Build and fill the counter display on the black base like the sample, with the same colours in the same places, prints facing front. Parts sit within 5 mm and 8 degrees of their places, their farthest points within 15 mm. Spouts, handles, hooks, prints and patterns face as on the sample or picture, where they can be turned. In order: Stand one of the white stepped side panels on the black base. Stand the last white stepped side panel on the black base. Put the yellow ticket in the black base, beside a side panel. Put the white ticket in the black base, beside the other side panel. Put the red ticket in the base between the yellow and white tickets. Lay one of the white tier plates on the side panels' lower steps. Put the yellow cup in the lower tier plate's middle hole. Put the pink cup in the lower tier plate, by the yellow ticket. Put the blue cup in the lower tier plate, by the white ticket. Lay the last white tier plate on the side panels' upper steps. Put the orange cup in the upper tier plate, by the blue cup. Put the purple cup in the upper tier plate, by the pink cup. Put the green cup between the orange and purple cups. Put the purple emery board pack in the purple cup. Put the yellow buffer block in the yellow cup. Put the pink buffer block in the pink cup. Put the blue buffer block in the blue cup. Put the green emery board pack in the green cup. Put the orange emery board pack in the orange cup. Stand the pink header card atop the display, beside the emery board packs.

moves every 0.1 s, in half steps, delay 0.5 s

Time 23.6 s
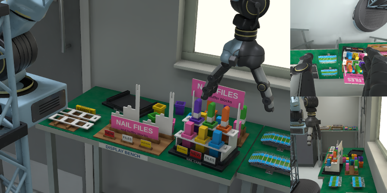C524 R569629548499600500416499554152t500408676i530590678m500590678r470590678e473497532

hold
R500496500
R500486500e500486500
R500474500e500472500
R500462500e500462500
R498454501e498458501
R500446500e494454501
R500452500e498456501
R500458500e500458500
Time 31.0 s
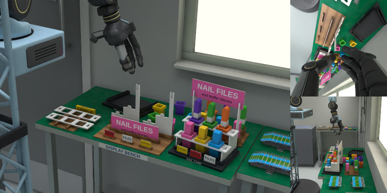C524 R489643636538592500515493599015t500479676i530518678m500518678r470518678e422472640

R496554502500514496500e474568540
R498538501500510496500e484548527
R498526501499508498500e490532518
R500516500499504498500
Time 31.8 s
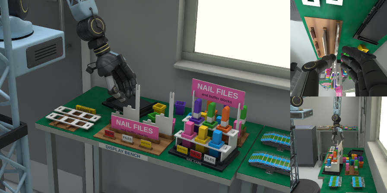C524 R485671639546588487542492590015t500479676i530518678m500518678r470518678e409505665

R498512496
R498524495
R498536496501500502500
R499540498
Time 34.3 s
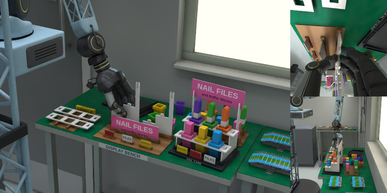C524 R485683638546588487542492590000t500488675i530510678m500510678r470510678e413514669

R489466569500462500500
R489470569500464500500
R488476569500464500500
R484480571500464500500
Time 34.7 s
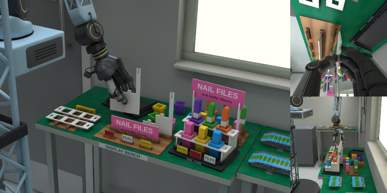C524 R484670647548588498519492598000t500488675i530510678m500510678r470510678e409502663

R484486571500464500500
R485490573502464499500
R486498575503464501500
R487506574501464502500
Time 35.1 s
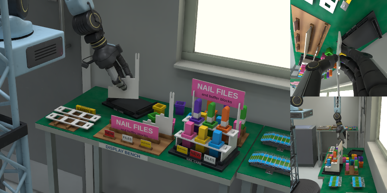C524 R482664660547588509495492600000t500488675i530510678m500510678r470510678e406495659

R493516571500464500500e539510504
R495524571502464499500e545518508
R496534568503464501500e551528512
R499540562501464502500
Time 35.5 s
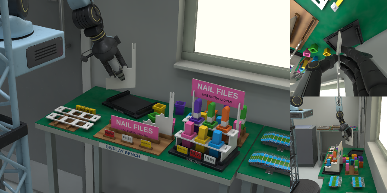C524 R478661677543588521468492595000t500488675i530510678m500510678r470510678e407492658

R500546548501466502500
R500548533503470501500
R500540515503478501500
R500526504501486502500
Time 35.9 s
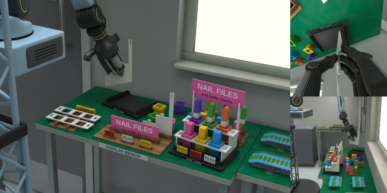C524 R476667694534588533442493581000t500488675i530510678m500510678r470510678e415496660

R502512499
hold
hold
R500500500
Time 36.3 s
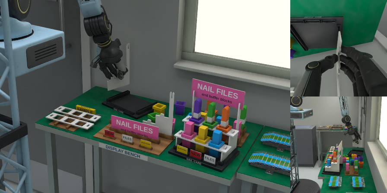C524 R476676702526588539426492567000t500488675i530510678m500510678r470510678e425505663

R500502500
R500508500
R497516499501498502500
R499520498
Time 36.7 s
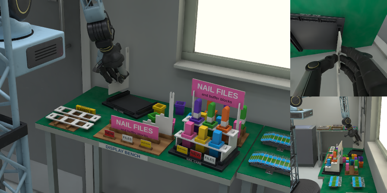C524 R476678703524588540424492564000t500488675i530510678m500510678r470510678e427506663

R501520497
R500520500
R498520501
R500520500
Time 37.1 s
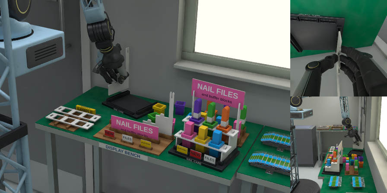C524 R475680703524588541424491564000t500488675i530510678m500510678r470510678e428508664

R500520500
R500520500
R499520498
R499518498
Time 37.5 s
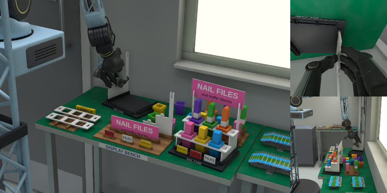C524 R475684703523588541423491564000t500488675i530510678m500510678r470510678e428512665

hold
R499510498
R499502498
R500500500
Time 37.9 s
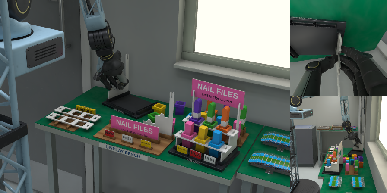C524 R476686703523588542423490564000t500489675i530510678m500510678r470510678e428514666

hold
hold
R502504499
R502506499503500501500
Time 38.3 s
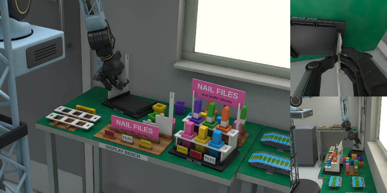C524 R475686703523588541423491564000t500488675i530510678m500510678r470510678e428514666

R501508497
hold
R500504500
R500502500
hold
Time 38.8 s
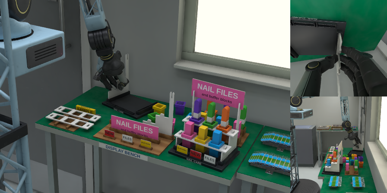C524 R476686703523588542423490564000t500488675i530510678m500510678r470510678e429514666

R500502500
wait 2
Rt500514494i500493497m500493497r500493497
R500504500t500499500i500499500m500499500r500499500
Ri500501500m500501500r500501500
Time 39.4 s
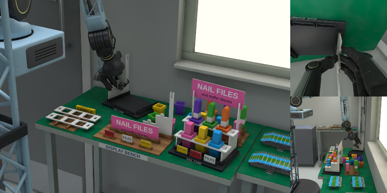C524 R476686702523588542423489563001t500487675i530511678m500511678r470511678e429514666

hold
Rt500500499i500501500m500501500r500501500
Rt500499500i500501500m500501500r500501500
Rt500495500i500505500m500505500r500505500
R500498500t500493501i500506500m500507500r500507500
R500484500t500493500m500505500r500505500
R500468500t500497500
R500448500
R498436496500502500500
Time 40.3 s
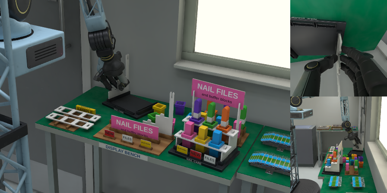C524 R476687702523588542423490564003t500486675i530512678m500512678r470512678e429514666

R489434476498512501500
R477440455498522501500
R467444438500530500500
R468450425499534498500
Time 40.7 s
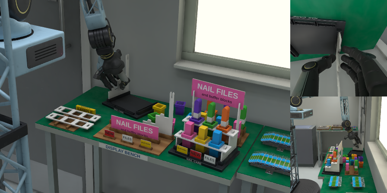C524 R476682702523588542423490563015t500479676i530518678m500518678r470518678e429508664

R483458413499536498500
R503468406497538499500
R525478405497538499500
R539488407497538499500
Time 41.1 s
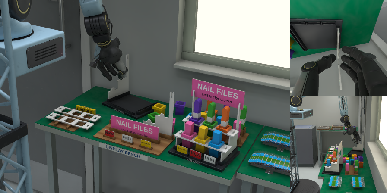C524 R472668696527588539431489571015t500479676i530518678m500518678r470518678e420495658

R552494411499538498500
R560498414500536500500
R565500416498536501500
R566502417497536499500
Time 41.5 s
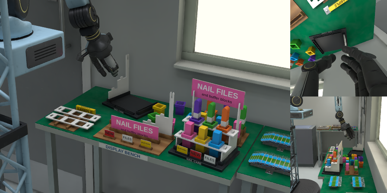C524 R470660677537588530452490587015t500480676i530518678m500518678r470518678e410488655

R564504423497536499500
R565506425497536499500
R571510424498538501500
R572514426500536500500
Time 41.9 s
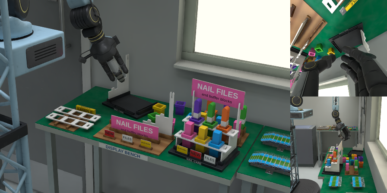C524 R482658657544588519478490597015t500480676i530518678m500518678r470518678e417487654

R572520430500536500500
R569528438497534499500
R557536452497530499500
R542542466500526500500
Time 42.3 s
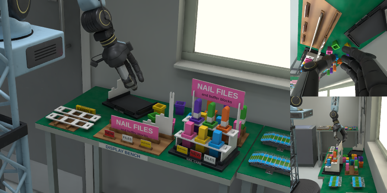C524 R496659640547588505505491600015t500479676i530518678m500518678r470518678e429490653

R524536480500518500500
R509526491500510500500
R500512500
hold
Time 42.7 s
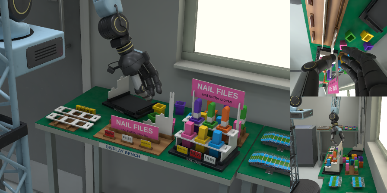C524 R511665625547588492531492595015t500479676i530518678m500518678r470518678e442497654

R500500500
hold
R500502500
R500512500500502500500
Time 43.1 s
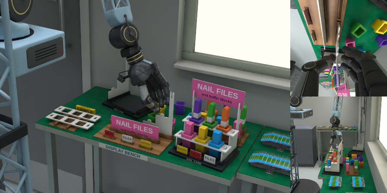C524 R515671622545588487542492591015t500480676i530518678m500518678r470518678e447504656

R500524500
R498536501497502499500
R498544501
R498546501500500500500e520542511
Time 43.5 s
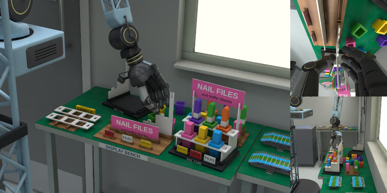C524 R515672622546588487542492591015t500480676i530518678m500518678r470518678e447504656

R502544499t500501500i500498500m500498500r500498500
R502534499t500504500i500495500m500495500r500495500
R498524501
R498512501t500504500i500495500m500495500r500495500
